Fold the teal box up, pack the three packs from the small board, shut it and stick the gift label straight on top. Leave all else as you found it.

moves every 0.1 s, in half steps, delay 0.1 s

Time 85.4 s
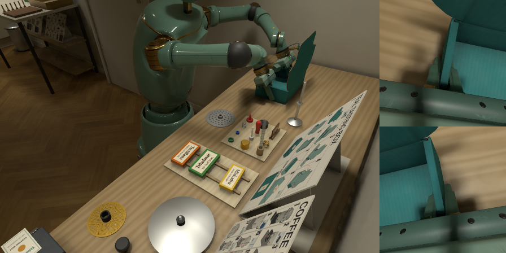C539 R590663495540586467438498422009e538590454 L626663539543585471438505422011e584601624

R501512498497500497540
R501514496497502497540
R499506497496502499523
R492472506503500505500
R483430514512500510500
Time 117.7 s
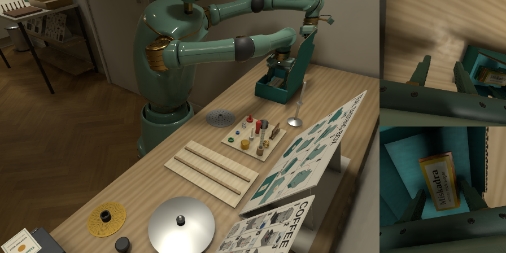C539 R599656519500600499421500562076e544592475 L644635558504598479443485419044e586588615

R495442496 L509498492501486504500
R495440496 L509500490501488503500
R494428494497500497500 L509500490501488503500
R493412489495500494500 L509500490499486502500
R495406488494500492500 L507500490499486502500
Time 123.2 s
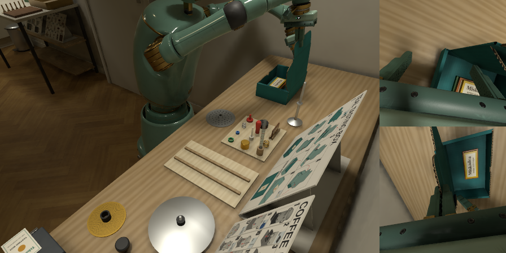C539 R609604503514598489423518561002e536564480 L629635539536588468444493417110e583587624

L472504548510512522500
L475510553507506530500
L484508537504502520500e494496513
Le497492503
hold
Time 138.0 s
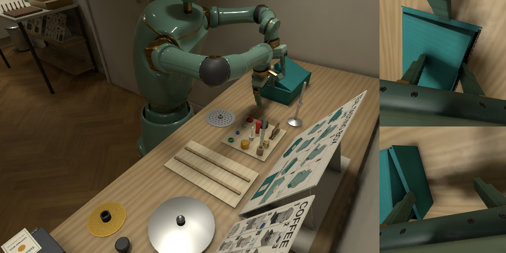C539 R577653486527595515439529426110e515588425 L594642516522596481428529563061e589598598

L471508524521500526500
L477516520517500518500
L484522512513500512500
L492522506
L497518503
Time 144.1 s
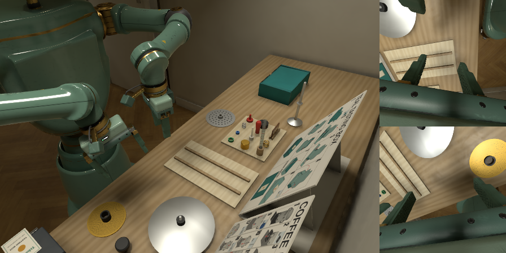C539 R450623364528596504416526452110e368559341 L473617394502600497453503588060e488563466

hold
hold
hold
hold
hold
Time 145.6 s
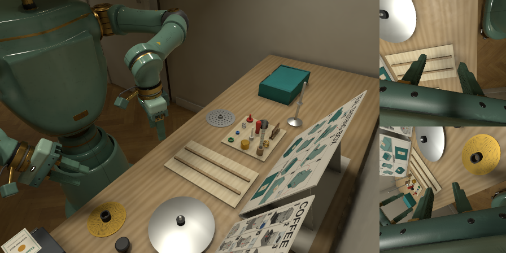C539 R425623354569571514432570479036e314574337 L471618392501600497454503589060e486563464

R418512455507524471500
R417514457505524470500
R415518456505524470500
R415522456507524473500
R417524459504522474500
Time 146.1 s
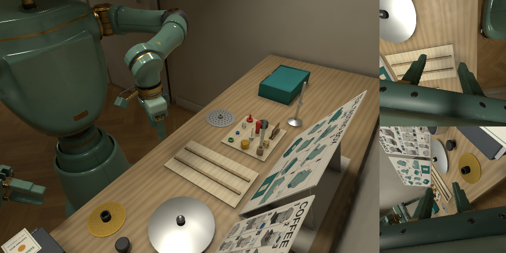C539 R400627341589545498455589499036e287571350 L471617392501600497454503589060e486563464

R417528463503520476500
R420532468505518478500
R422536473504518480500
R425542478504516482500
R434544483504512487500
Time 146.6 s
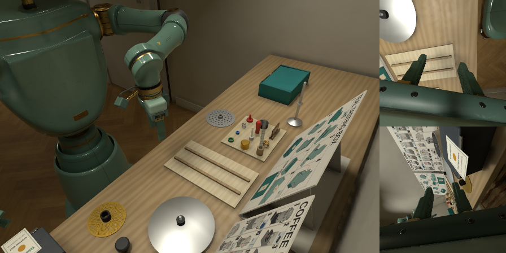C539 R377635331595525481476597509036e280567356 L471617392501600497454503589060e486563464

R461526492502506492500
hold
R501500503
hold
R502500501
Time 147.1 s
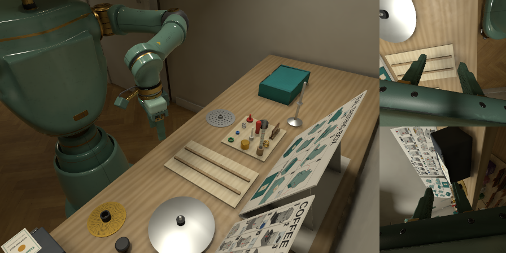C539 R368641329595519476483598512036e281569355 L471617392501600497454503589060e486563464

R516506501
R533512502500502500500
R542512499
R544508493500502500500
R541504490
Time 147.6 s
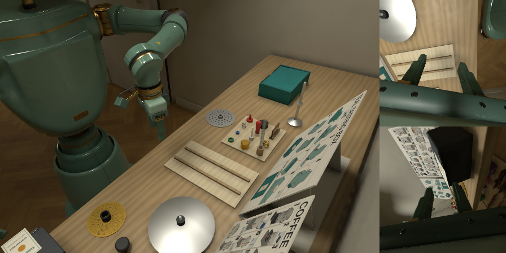C539 R374644329595519476483598512036e284573353 L471618392502600497454503589060e486563464

R537502489500502500500
R523500493
R507500498
hold
hold
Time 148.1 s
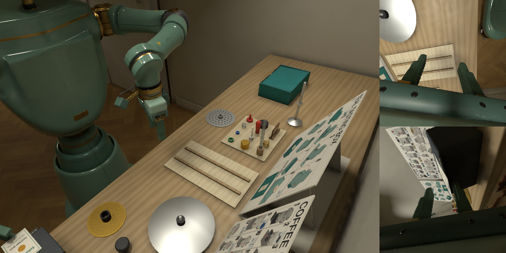C539 R382644326595519475484598513036e288577350 L471617392502600497454503589060e486563464

hold
R499498502500502500464
hold
R500500500500500500500
R498500499
hold
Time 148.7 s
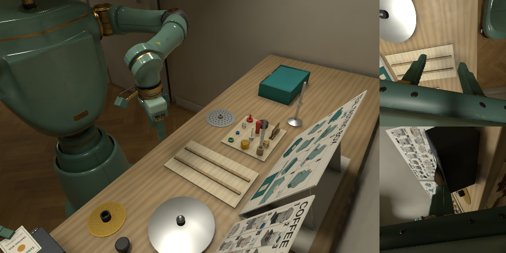C539 R382644327595519474484598513000e288576350 L471617392502600497454503589060e486563464

hold
hold
hold
R499484502
R499470502
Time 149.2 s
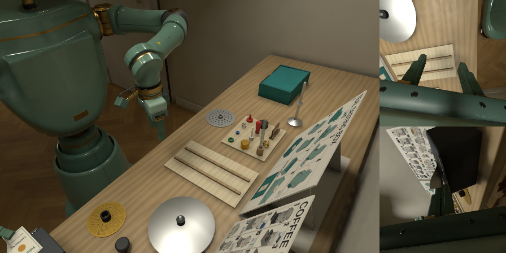C539 R382644326595519474484598513000e288576350 L471617392502600497454503589060e486563464

R497464501
R498462506
R497458537
R495456563
R496470547
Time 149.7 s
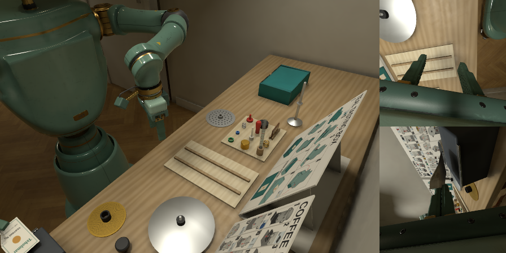C539 R382635330595519474484598513000e283571353 L471618392501600497454503589060e486563464

hold
hold
R500500500
hold
R499498502 B501504501
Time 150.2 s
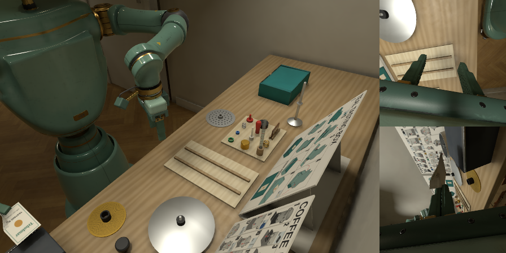C539 R381631336595519474484598513000e281568355 L471618392501600497454503589060e486563464

B503511504
B505520508
B508528511
B510535513
B511542515
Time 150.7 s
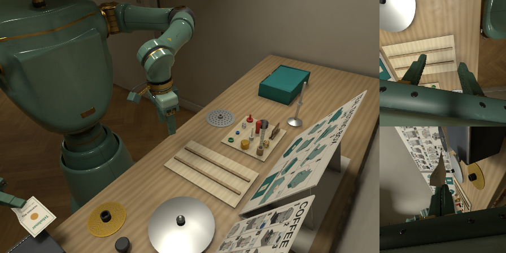C539 R389631340595519476484598512000e290568358 L478617397502600497452503588060e493563471

B512548517
B514554519
B515559521
B516562523
B517565524
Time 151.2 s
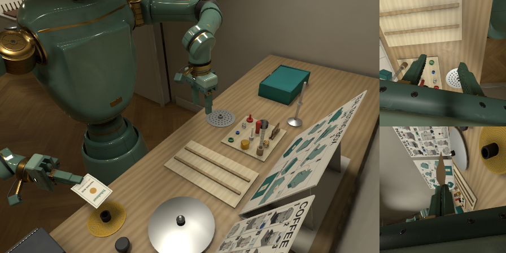C539 R424631360597519483483598511000e322568370 L508618423502600497446503584060e517563497

B517566524
B517567524
B517566524
B516564524
B516562523
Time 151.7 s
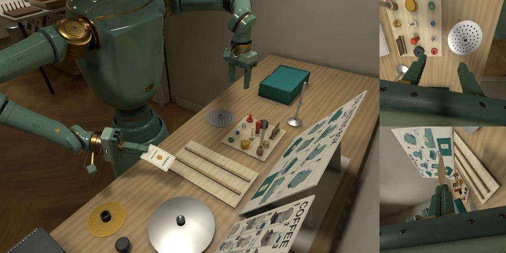C539 R462631385598519491482598510000e363568388 L540618455502600497439503579060e545563533

B515558521
B514553519
B512547517
B511541515
B509534513
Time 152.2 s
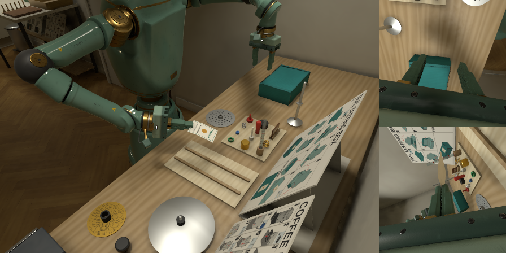C539 R499631414598519500481598508000e396568407 L571618492502600497432503573060e566563565

B507527510
B505519507
B503510503
hold
hold
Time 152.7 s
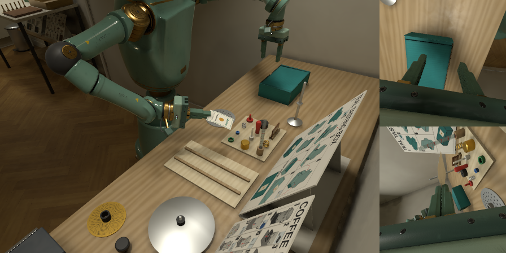C539 R512631426598519503481598507000e410568415 L581618506502600497430503571060e574563579

hold
hold
R525496535500504500500 L511506504500480500460
R548492566500508500500 L524512503500458500500
R559492578500508500500 L530514505499452502500
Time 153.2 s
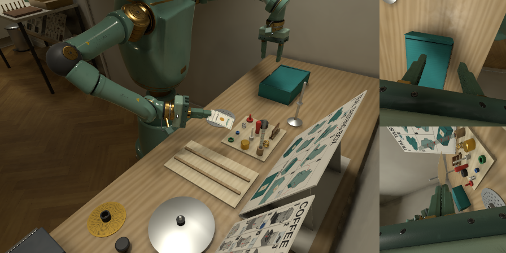C539 R514631429598519502481598508000e411570415 L582618506502600498425503567055e574563579

R559494578500508500500 L530514505499452502500
R558496575499508502500 L529514507500452500500
R558498575499508502500 L530512505500452500500
R561498574500508500500e597566499 L530514505500454500500
R563500572502508501500e604566508 L528514505500454500500
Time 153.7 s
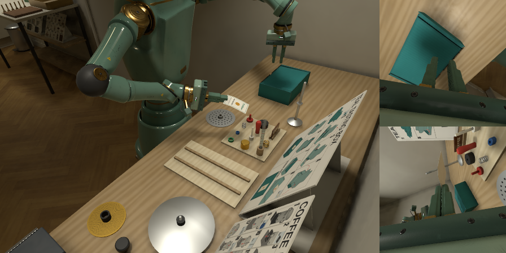C539 R531630450598519495481598509000e430585411 L591622507502600499403502526020e574563578

R563500572502508501500 L529514507500452500500
R563500572500508500500 L529514507500452500500
R563500572499508502500 L527514507500454500500
R563502572499508502500 L528514505500454500500
R564504571500508500500 L528512505500452500500
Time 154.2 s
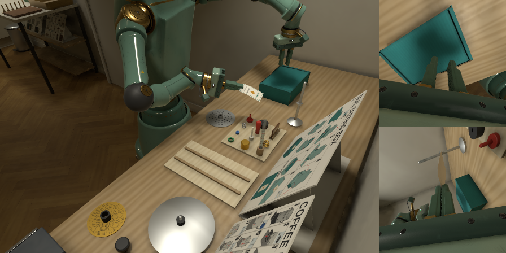C539 R549630470597520487481598510000e458604418 L599627508501600500402501480020e574564576

R564504571502508501500 L527514507500452500500
R564504571502508501500 L527514507500454500500
R564504569500508500500e576532579 L528514505500454500500
R566506569500508500500e571522581 L528512505500452500500
R566506569500508500500e565518586 L526512504500456500500
